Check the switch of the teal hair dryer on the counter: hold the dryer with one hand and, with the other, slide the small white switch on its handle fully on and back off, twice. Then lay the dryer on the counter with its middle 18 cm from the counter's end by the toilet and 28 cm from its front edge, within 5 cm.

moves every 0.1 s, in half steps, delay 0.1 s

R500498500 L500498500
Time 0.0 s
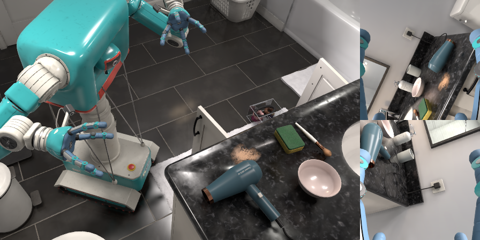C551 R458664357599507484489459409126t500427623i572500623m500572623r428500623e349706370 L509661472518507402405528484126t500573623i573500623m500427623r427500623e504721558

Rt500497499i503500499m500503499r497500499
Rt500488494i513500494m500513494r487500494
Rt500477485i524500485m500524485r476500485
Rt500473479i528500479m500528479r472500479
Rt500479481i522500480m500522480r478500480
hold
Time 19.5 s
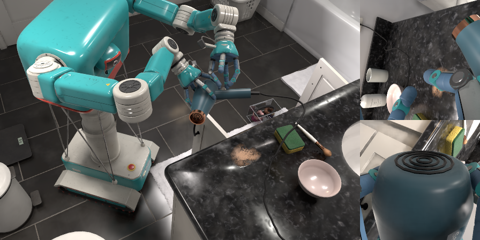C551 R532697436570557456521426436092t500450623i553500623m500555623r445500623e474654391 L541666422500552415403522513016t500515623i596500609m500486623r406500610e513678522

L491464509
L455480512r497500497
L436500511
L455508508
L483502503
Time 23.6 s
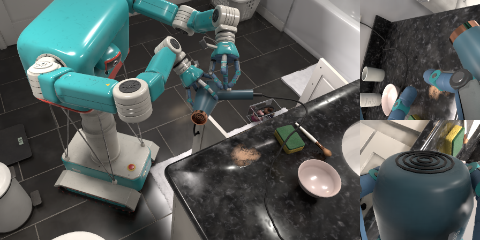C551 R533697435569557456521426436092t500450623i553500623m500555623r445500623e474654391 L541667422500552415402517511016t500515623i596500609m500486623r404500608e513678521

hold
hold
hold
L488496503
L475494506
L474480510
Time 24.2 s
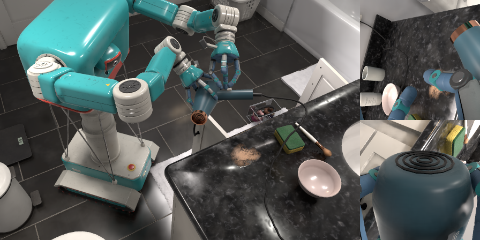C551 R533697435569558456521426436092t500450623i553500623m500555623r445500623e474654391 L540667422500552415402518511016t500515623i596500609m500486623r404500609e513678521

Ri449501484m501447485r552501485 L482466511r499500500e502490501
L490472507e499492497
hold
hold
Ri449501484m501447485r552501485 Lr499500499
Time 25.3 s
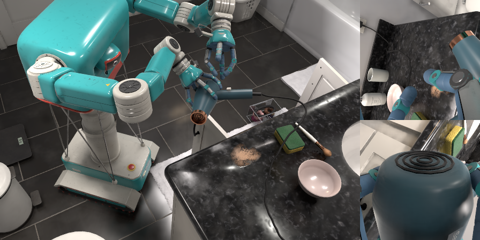C551 R533697435569557456521426436092t500450623i553500623m500555623r445500623e474654390 L537658427500552415402519511016t500515623i596500609m500486623r405500610e514675524

R517500444509508504500i449501484m501447485r552501485 L495438564
R524500419513510506500i449501484m501447485r552501485 L494440566
R527500407516510507500i449501484m501447485r552501485 L494450561e510482526
R529500401516512507500i449501484m501447485r552501485 L496460547
R530502399516512509500i449501485m502448486r552501486 L498472530
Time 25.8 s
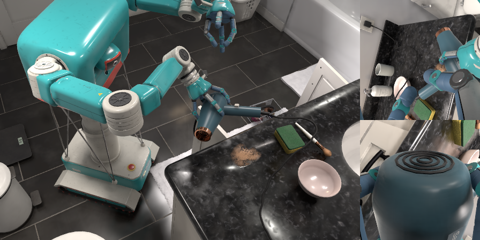C551 R538698419563565458520434427092t500450623i553500623m500555623r445500623e468656379 L536643443500552415402519511016t500515623i596500609m500486623r405500610e518669533

R530502399516512509500i449501485m502447486r552501486 L498484514
R530500399516512507500i449501485m502447486r552501486
R530500399516512507500i449501484m502447485r552501485
R530502399516512507500i449501484m502447485r552501485 L497498501
R530500399516514507500i449501484m502447485r552501485
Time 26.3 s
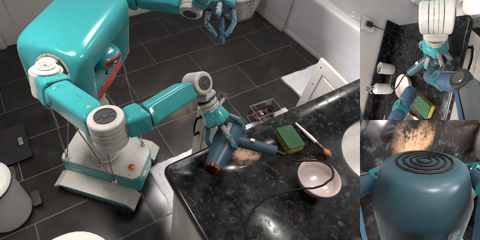C551 R547700391551577463516449416092t500450623i553500623m500555624r445500623e461658369 L536639447500552415402519512016t500515623i596500609m500486623r405500610e518668534

R528500403516512509500i449501484m502447485r552501485
R529502408516512509500i449501484m502447485r552501485
R526508413515512507500i449501484m502447485r552501485
R518520436509508504500i449501484m502447485r552501485
R510530458505506502500i449501484m502447485r552501485
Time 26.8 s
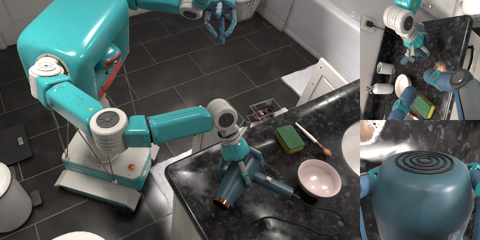C551 R556703365540587471509465407092t500450623i553500623m500555624r445500623e463662371 L536640447500552415402519512016t500515623i596500609m500486623r405500610e518668534

R503534484i449501484m502447485r552501485
R499532497i449501484m502447485r552502485
R497524501i449502484m502447485r552502485
R497516501i449502484m502447485r552502485
R497508501i449502484m502447485r552502485
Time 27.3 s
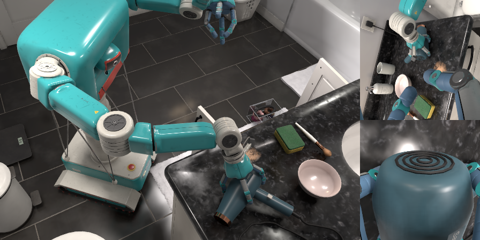C551 R558713359538588473507468406092t500450623i553500623m500555624r445500623e465667372 L536640447500552415402519512016t500515623i596500609m500486623r405500610e518668534

R497502501i449502484m502447485r552502485
R497498501i449502484m502447485r552502485
Ri449502484m502447485r552502486
Ri449502484m502447485r552502486
Ri449502484m502447485r552502486
R497500501t500525497i460501492m502458493r541501493
Rt500509500i486501500m501485500r515501500
Rt500499500i501500500m500501500r499500500
Rt500498500i502500500m500502500r498500500
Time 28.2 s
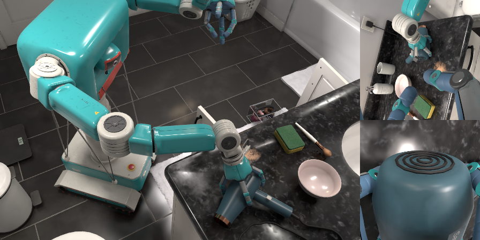C551 R558715359538588472507467406093t500449623i553500623m500556624r445500623e465668372 L536639447500552415402519512016t500515623i596500609m500486623r405500610e518668534

Rt500497500i502500500m500502500r498500500
Rt500496500i503500500m500503500r497500500 L497496501
Rt500486500i512500500m500511500r488500500
Rt500479499i521500497m500522495r476500496
Rt500476494i525500492m500527489r464500486
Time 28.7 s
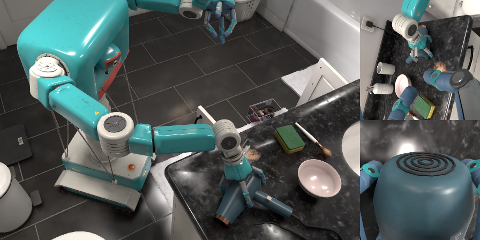C551 R558715360538588472507467406113t500439623i563500624m500566623r440500624e465668372 L536639447500552415402519512016t500515623i596500609m500486623r405500610e518668534

Rt500474488i526500487m500527485r456500473
Rt500473482i528500481m500526480r457500457
Rt500475481i524500481m500519483r472500466
Rt500484485r493500491
Rt500493493m500504495r499500498
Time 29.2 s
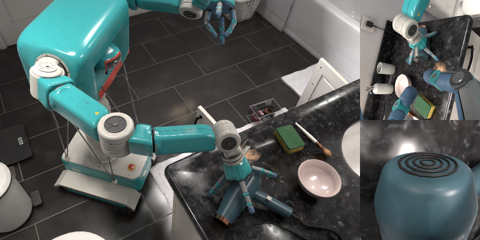C551 R558716360538588472507467406126t500399603i601500603m500602603r395500599e465669372 L536639447500552415402519512016t500515623i596500609m500486623r405500610e518668534

Rr499500499
Rr499500499
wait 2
R495486502
R490474507
R483458512
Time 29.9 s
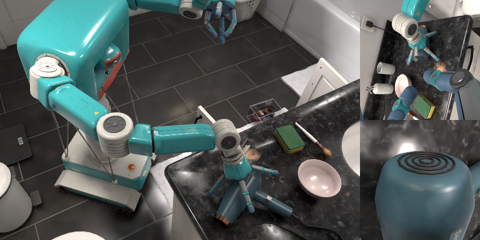C551 R557714360538588472507467406126t500396600i604500600m500603602r396500600e464668372 L536639447500552415402519512016t500515623i596500609m500486623r405500610e518668534

R477444516
R471428520
R470418524
R470416524
R471422520
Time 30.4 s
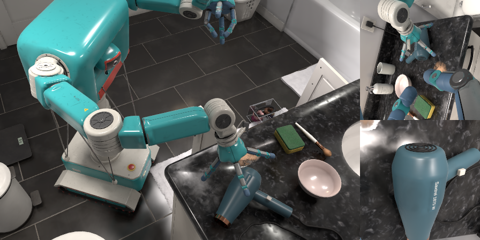C551 R551697365539588472507467406126t500396600i604500600m500603602r396500600e459660368 L536639447500552415402519512016t500515623i596500609m500486623r405500610e518668534

R477438516
R484460510
R491480505
hold
hold
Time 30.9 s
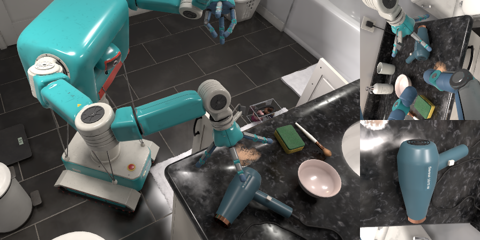C551 R546686367538588472507467406126t500396600i604500600m500603602r396500600e456653367 L536639447500552415402519512016t500515623i596500609m500486623r405500610e518668534

hold
hold
hold
hold
hold
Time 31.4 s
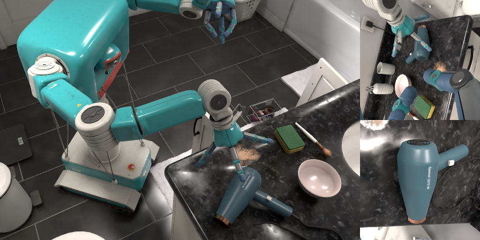C551 R546686367538588472507467406126t500395600i604500600m500603601r396500600e457653367 L536639447500552415402519512016t500515623i596500609m500486623r405500610e518668534

hold
hold
hold
hold
hold
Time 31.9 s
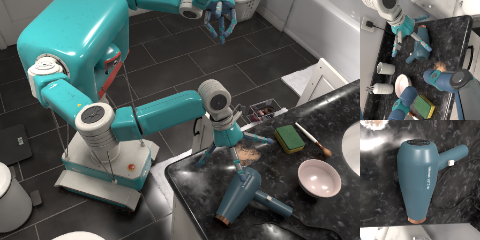C551 R546686367538588472507467406126t500395600i604500600m500603601r396500600e457653367 L536639447500552415402519512016t500515623i596500609m500486623r405500610e518668534

done
